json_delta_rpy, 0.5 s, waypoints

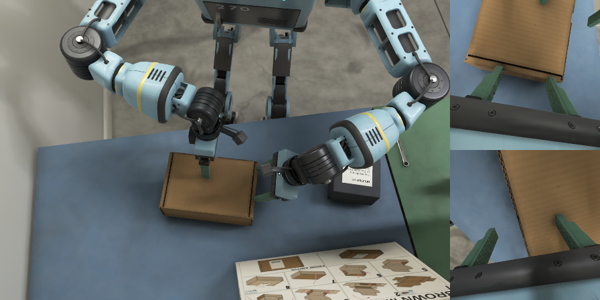R 513 -63 86, 17 0 -98, 98 1 17, 95. L 569 79 87, 1 -56 -83, -100 -2 0, 70. Base. Camera 909 62 1098, -38 -8 -92, -14 99 -3

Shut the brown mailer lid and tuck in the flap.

{"right": {"position": {"x": 5.6, "y": -3.3, "z": 5.9}, "rotation": {"roll": -0.2, "pitch": 0.2, "yaw": 0.0}}, "left": {"position": {"x": 0.1, "y": 0.8, "z": -0.8}, "rotation": {"roll": 0.8, "pitch": -1.0, "yaw": 0.4}, "grip": 0.56}, "base": {"forward": -0.2, "left": -0.1, "turn_left": 0.0}}
